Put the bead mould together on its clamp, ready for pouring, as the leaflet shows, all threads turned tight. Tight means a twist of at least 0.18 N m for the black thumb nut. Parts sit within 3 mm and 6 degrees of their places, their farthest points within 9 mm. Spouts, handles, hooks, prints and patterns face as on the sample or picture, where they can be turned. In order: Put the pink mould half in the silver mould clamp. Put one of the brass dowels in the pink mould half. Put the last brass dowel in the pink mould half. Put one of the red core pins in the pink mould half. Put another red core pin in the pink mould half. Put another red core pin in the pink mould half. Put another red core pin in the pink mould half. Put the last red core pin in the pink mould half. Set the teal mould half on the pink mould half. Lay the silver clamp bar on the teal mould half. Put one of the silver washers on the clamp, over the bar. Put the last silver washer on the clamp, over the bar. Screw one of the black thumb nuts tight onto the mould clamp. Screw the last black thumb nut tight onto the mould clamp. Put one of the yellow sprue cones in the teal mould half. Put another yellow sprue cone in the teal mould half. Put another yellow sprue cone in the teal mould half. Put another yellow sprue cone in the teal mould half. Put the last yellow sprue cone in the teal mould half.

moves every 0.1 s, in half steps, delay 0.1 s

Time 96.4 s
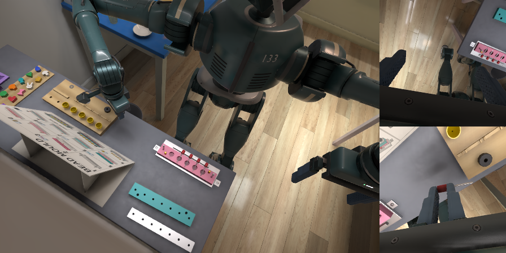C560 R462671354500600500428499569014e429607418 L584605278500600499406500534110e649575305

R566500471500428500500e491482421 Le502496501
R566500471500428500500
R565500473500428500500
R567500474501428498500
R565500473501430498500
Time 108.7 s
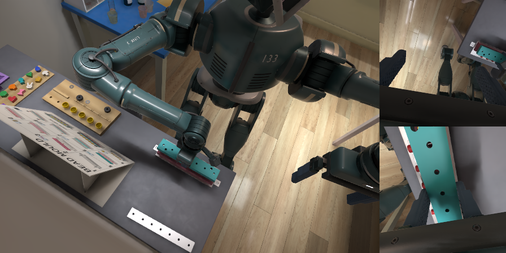C560 R521678319500600499453499412041e453605346 L584604278500600499406500534110e650575305

hold
hold
hold
R500506500
R500516500
R500522500
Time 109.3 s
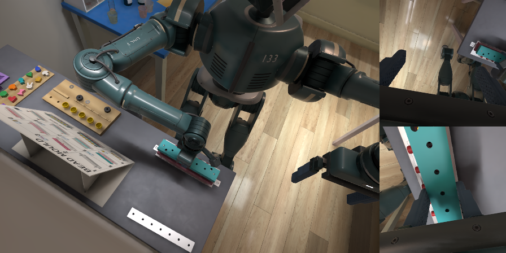C560 R521680319500600499453499412041e454606346 L584605278500600499406500534110e649575305

R500520500
R500520500
R501520498
R501512498
hold
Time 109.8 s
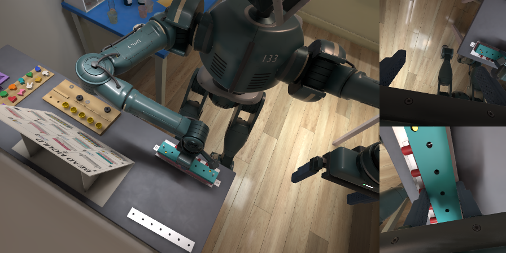C560 R521684319500600499453499412041e454609346 L584604278500600499406500534110e649575305

hold
R500504500
R500500500500500500512
hold
hold
hold
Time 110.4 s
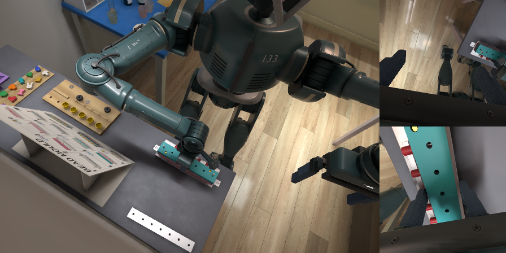C560 R521684319500600499453499412053e454609346 L584605278500600500406500534110e650575305

hold
hold
R500482500
R499462497
R494438484e498460503
R488430466500500500489
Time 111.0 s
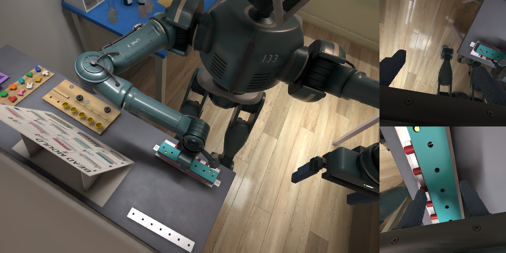C560 R521679318500600500453499412053e454604346 L584605278500600499406500534110e650575305

R477450435
R466480412500498500500
R462496397500496500500
R460500396
R462500397
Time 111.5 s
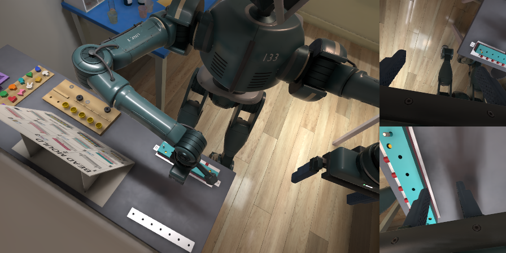C560 R514670298500600500454500411042e457602344 L584605278500600499406500534110e650574305

R462502397499498502500
R462502397498496499500
R461504399498496499500
R466520409
R474540426
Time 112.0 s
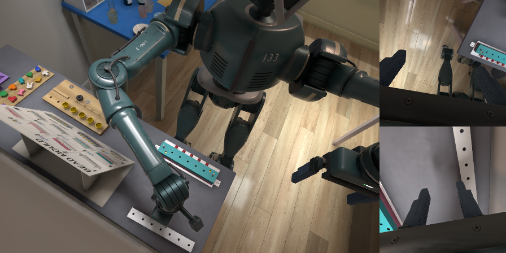C560 R504671271500600500456500410042e469607335 L584605278500600499406500534110e650574305

R485546457
R494542484
R498526496
hold
hold
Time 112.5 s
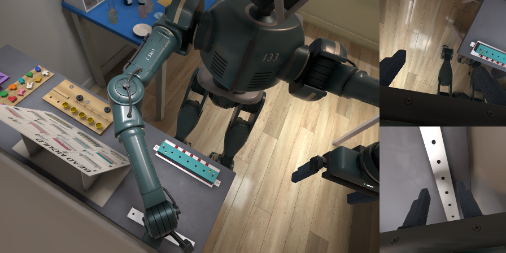C560 R501679264500600499456499410042e474612333 L584604278500600499406500534110e650574305

R500502500500498500500
hold
hold
R500514500
R501530498
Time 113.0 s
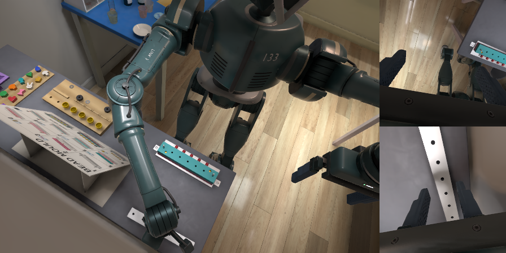C560 R501679264499600498456498410042e474612333 L584605278500600499406500534110e650574305

R501548498503498499500
R498552499
R496548500502500501500
R497536498502500501479
R498520499
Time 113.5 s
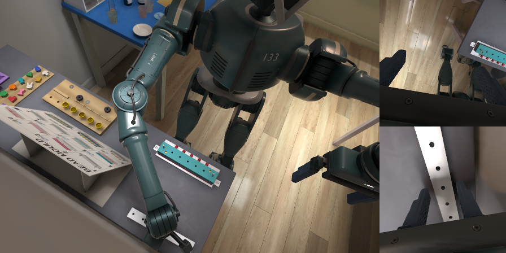C560 R502690264498600499457498410042e477618333 L584604279500600499406500534110e650574305

hold
hold
hold
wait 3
R498486499
R498464499
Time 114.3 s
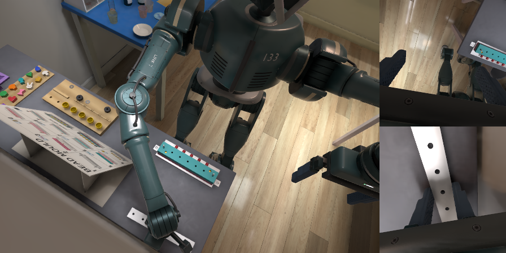C560 R502691264498600498457498410030e477618333 L584604278500600499406500534110e650574305

R498430499501500498500
R501406506
R513414535
R528442571501502498500
R535470594e438466534 Le499500502
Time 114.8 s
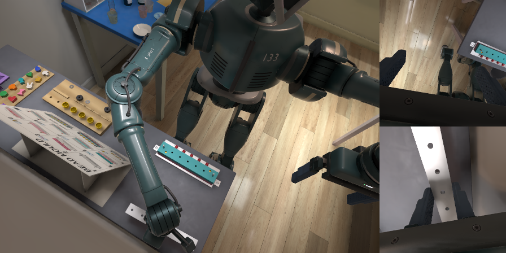C560 R503675268499600499457499410030e468608336 L584605278500600500406500534110e650574305

R537488602502502501500
R539498606502504501500
R540498604
R542498605500502500500
R540498604502502501500
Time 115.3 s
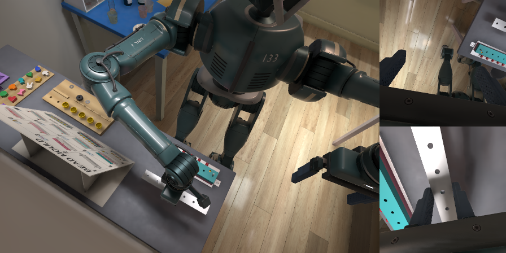C560 R513673295499600499455498411030e456603344 L584604278500600500406500534110e650574305

R539500601502504501500
R534500591
R525502568e494492506
R515504543
R508504522
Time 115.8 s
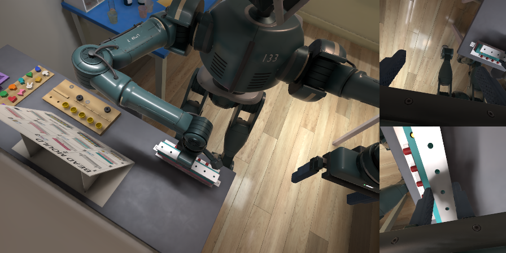C560 R521673317498600499453498412030e454602346 L584605278500600500406500534110e650575305

hold
hold
hold
R501506498
R500514500
R500518500
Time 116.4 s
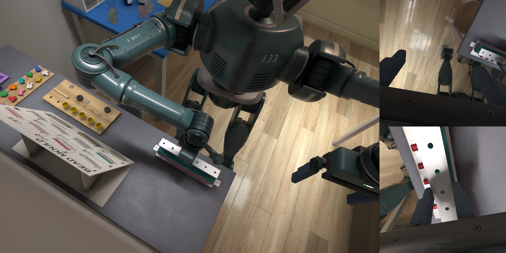C560 R522674319498600499453499412030e454603346 L584605278500600499406500534110e650575305

R500516500
hold
hold
R500500500
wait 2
R500508500
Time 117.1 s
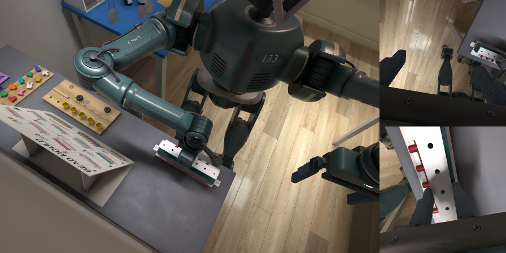C560 R522677319498600499453499412030e454604345 L584605278500600499406500534110e650575305

R500516500
R500520500499502502500
R500516500
R500512500
hold
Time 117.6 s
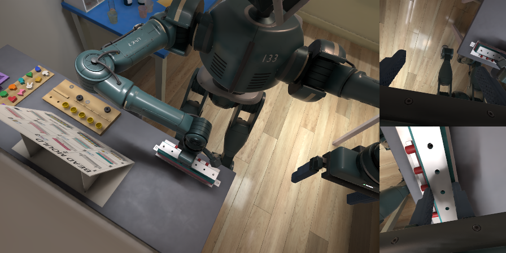C560 R522681319497600499452498412030e455606345 L584605278500600499406500534110e650575305

hold
R500502500
R500502500500500500512
R500500500
hold
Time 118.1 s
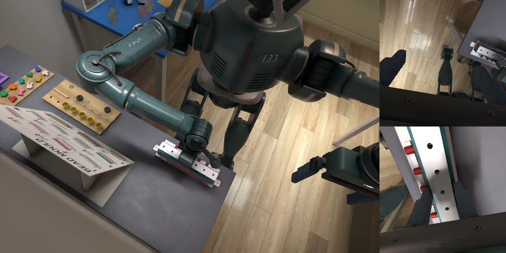C560 R522681319497600500452498412042e455606344 L584605278500600500406500534110e650575305

hold
hold
hold
R499484502
R492468505500502500500
R471460519500508500500
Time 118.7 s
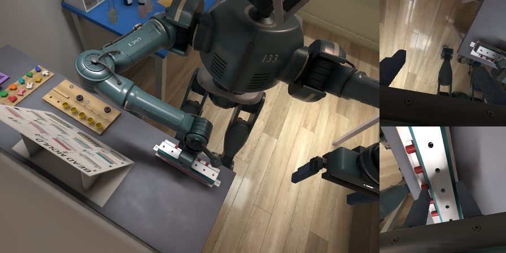C560 R521678319497600499452498412042e454604345 L584605278500600500406500534110e650575305

R444464535500516500487
R423476550500524500500
R412492555500526500500e431488589
R407500559502526501500
R407500559502526501500
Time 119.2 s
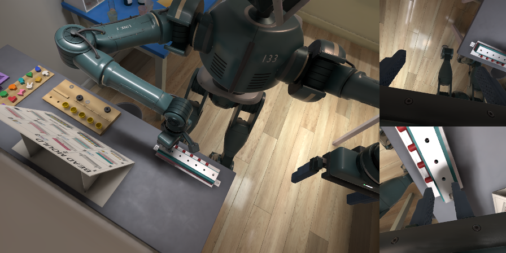C560 R502673331497600500436498423029e438601365 L584605278500600500406500534110e649575305

R407500559500528500500
R407502559500528500500
R407502559502528501500
R407500559502526501500
R407500559500526500500
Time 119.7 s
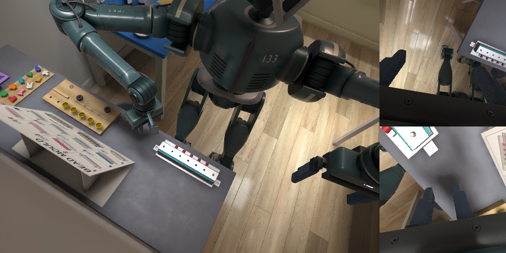C560 R478672346498600500419499442029e427604399 L584605278500600500406500534110e650575305

R407500559500528500500
R407500559500528500500
R407500559502526501500
R409500560502526501500
R408500562500528500500
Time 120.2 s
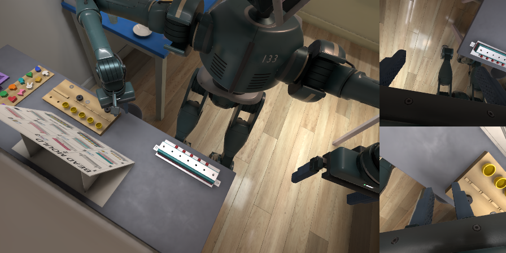C560 R454672362499600501407499463029e433610433 L584605278500600500406500534110e649575305

R409500560500528500500e544522587
R409500560500528500500e542526568
R410500559500526500500
R409500560502526501500
R409500560502526501500
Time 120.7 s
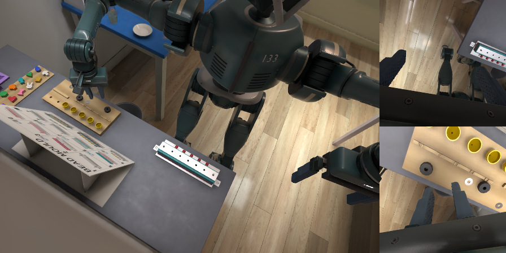C560 R430673377500600501401500487029e443614451 L584605278500600499406500534110e650575305

R410500559500528500500e523512527
R410500559499528502500e519514519
R411502557499526502500e511506512
R418512554500524500500e504500505
R430522546500522500500
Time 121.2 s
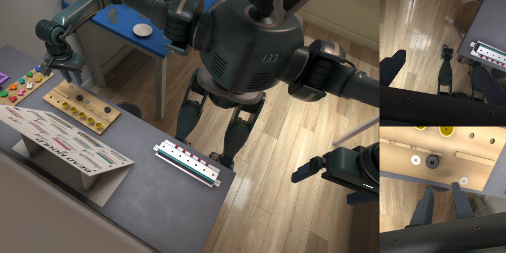C560 R407674392500600500401500511029e447616455 L584605278500600500406500534110e650575305

R456530528
R481530511501506503500
R494520501
R498508499
hold
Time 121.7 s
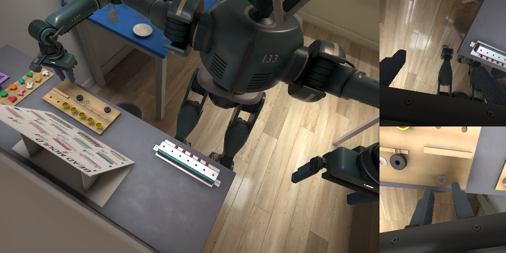C560 R401679396499600501401499517029e447616455 L584605278500600499406500534110e649575305

hold
R501510498
R502520497
R500532496e496502495
R500538496e494506491
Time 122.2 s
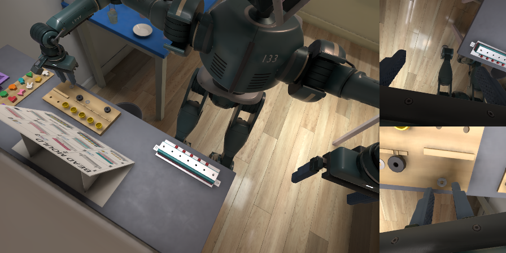C560 R401683395499600501401499517029e446616454 L584605278500600499406500534110e649575305

R499534497
R501524498
R502512501
R500504500
R500504500500498500485
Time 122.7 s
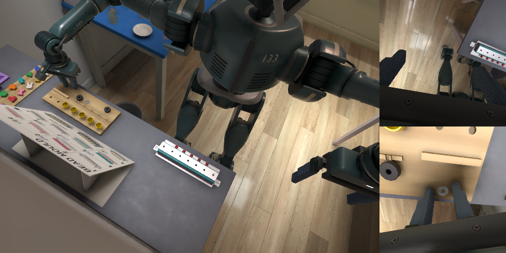C560 R402688395499600500401499517029e445616453 L584605278500600499406500534110e650575305

hold
hold
hold
hold
hold
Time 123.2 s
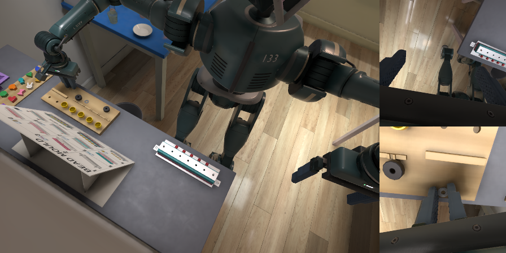C560 R402688395499600500401499516016e445616453 L584605278500600500406500534110e650575305

R499486502
R500464500
R504432498e506502506
R513416494e507506507
R540428475
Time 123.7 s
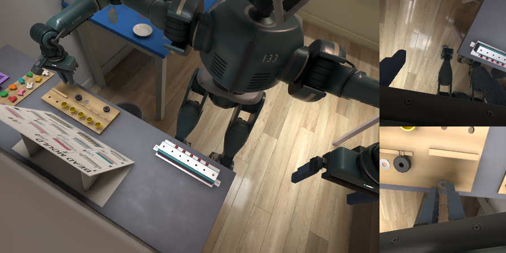C560 R402676394499600500401499516014e447616455 L584605278500600500406500534110e650575305

R548460469501500498500
R532486480
hold
R500502500
R500500500500500500515
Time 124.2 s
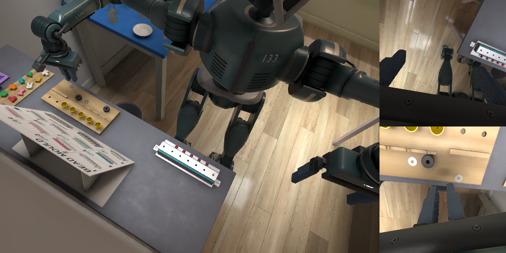C560 R409671390500600501401499516014e447616455 L584605278500600499406500534110e650574305

R495506504500504500500
R486516510500510500500
R476528518500516500500
R469536523500520500500
R471532519499520502500
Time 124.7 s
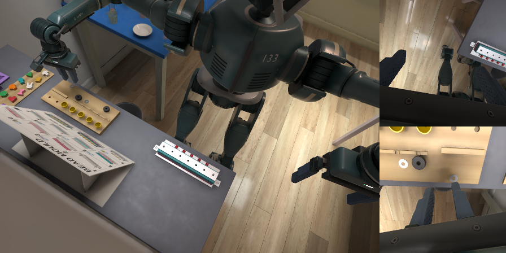C560 R405676393500600501404500526029e447616455 L584605278500600499406500534110e650574305

R479524515499516502500
R489512510
R497506505
R500502500500500500500
R500500500
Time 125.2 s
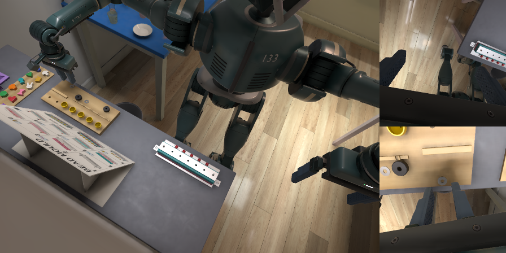C560 R402679395499600501406499533029e447616455 L584605278500600499406500534110e650574305

hold
R500506500
R500518500
R500530500e498506496
R500538500500498500500e498508496
R499536497
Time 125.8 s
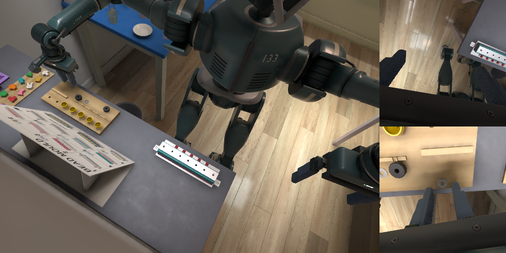C560 R402684395499600501406499533029e446616455 L584604278500600499406500534110e650574305

R500526500
R500514500
hold
R500504500500500500485
hold
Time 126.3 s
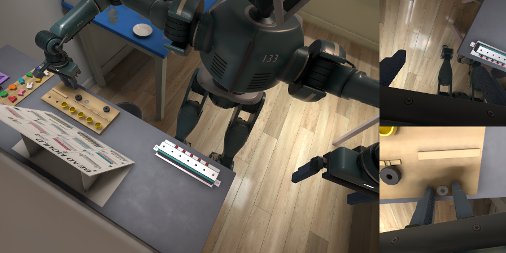C560 R402688395499600500405499532027e446616454 L584605278500600499406500534110e650575305

hold
hold
hold
hold
R499488502
R499474502
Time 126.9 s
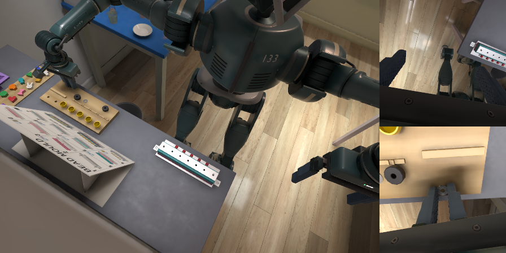C560 R402687395500600500405499532016e446616454 L584605278500600500406500534110e650575305

R500464500
R503466499
R501478498
hold
R500500500
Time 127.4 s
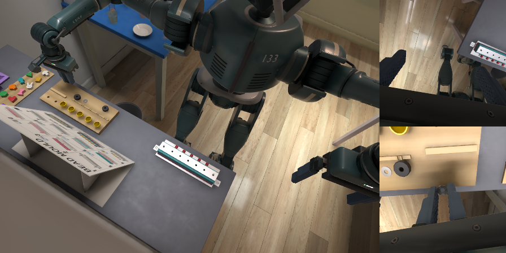C560 R402681395499600500405499532013e447616455 L584605278500600499406500534110e650575305

hold
hold
hold
hold
R500510500500500500511
R500520500
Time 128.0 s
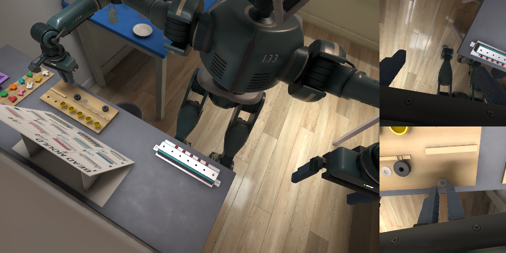C560 R402682395499600500405499532020e447615455 L584605278500600499406500534110e650575305

R500526500
R500526500
R500524500
R500520500
R500512500
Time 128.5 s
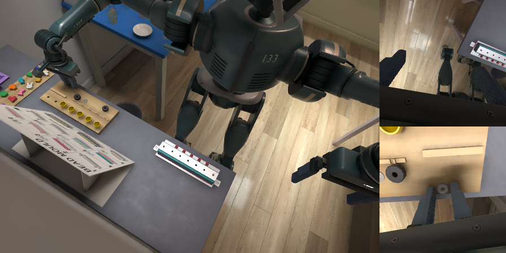C560 R402688395499600500405499532025e446615454 L584605278500600499406500534110e650575305

hold
hold
R500502500500500500497
hold
hold
R500502500500500500497
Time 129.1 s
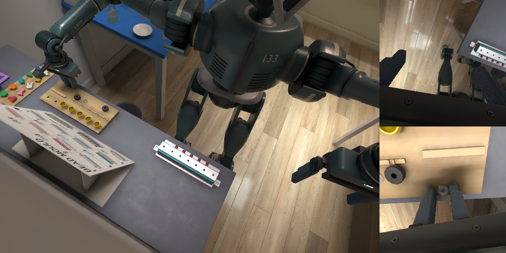C560 R402688395500600500405499532022e446615454 L584605278500600499406500534110e650575305

hold
R500502500500500500497
hold
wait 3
R499498502
R500494500
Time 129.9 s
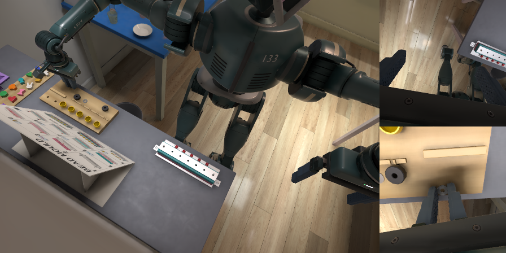C560 R402688395500600500405500532016e446615454 L584605278500600499406500534110e650575305

R500488500
R500484500
R500480500
R500480500
hold
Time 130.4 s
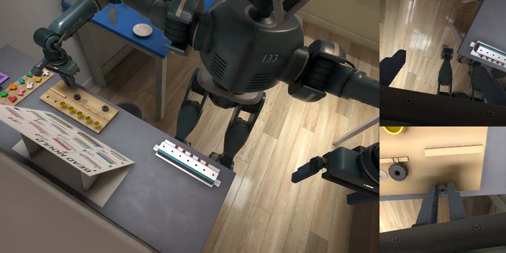C560 R402684395499600500405499532016e446615455 L584605278500600499406500534110e650575305

hold
hold
R498482499e502506501
R501462498e502504501
R515440491e506504506
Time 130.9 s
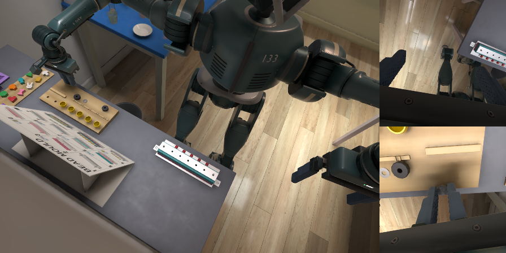C560 R402681395499600500405499532016e447615455 L584605278500600500406500534110e650575305

R531432482e506502506
R556450465e502502501
R577480450e496500495
R590496441e490498489
R594500439e485494483
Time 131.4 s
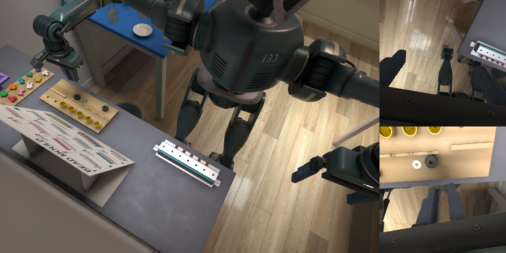C560 R415670387499600500405499532016e447615455 L584605278500600499406500534110e650575305

R594500439e479492477
R593502441e474494467
R593502441
R591500440
R593500441
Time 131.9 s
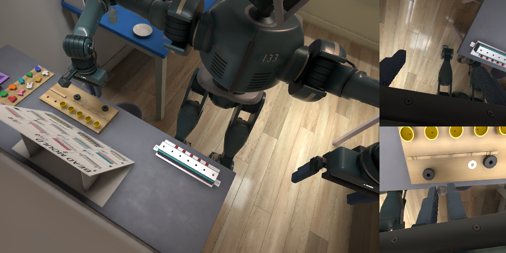C560 R440670372499600500405499532016e439613445 L584604278500600499406500534110e650574305

R594500439
R594500439
R594500439
R593500441
R593500441
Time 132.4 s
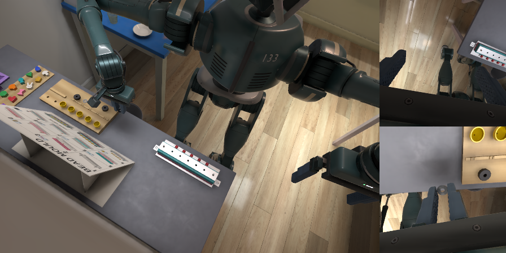C560 R464670357499600500405499532016e429607419 L584605278500600499406500534110e650574305

R594498439e490474360
R596500440e500474360
R593500441e515478362
R594500442499500497500e529486366
R596498440e541488369
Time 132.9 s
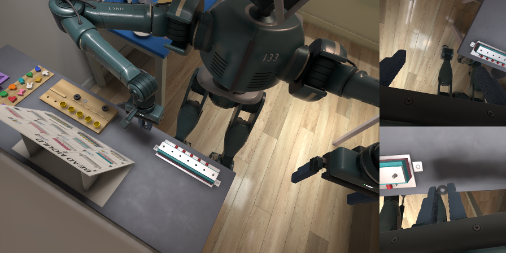C560 R488670341499600500405499532016e431601383 L584605278500600500406500534110e650575305

R596498440e550488378
R594500442
R594498442
R594498442
R593500441
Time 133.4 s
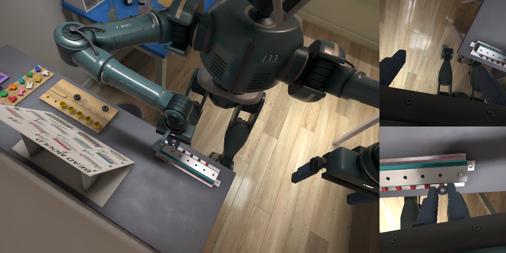C560 R513670326499600500405499533016e447600353 L584604278500600499406500534110e649575305

R592500442
R592500442
R590498446
R580498449
R560500462
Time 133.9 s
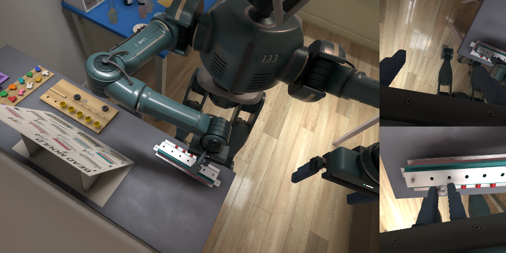C560 R536670312499600500405499532016e469602336 L584605278500600499406500534110e649575305

R540500475
R519500489
hold
R498500499
hold
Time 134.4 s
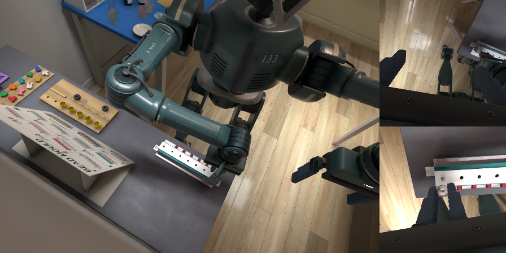C560 R544670307499600500405499532016e475602333 L584605278500600499406500534110e649575305

hold
hold
R498512499
R498524499
R498532499
R499530497
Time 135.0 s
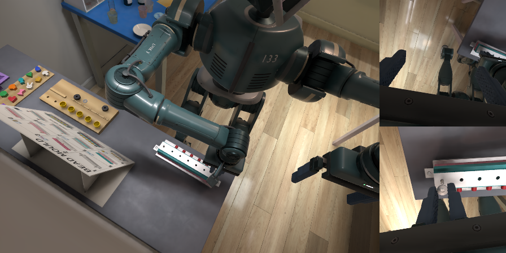C560 R543673307499600499405499532016e475604333 L584605278500600499406500534110e649575305

R499524497
R498518499e500502500
R500518500
R500516500
R499512502
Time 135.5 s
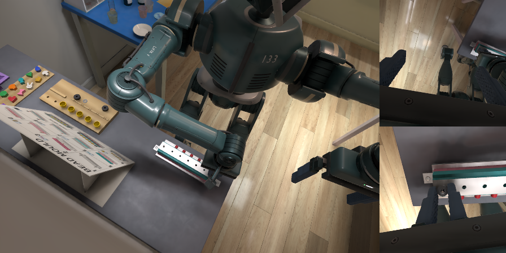C560 R543678306499600499405500532017e475606333 L584605278500600499406500534110e649575305

R499506502
hold
hold
R499502502
R499500502502500501510
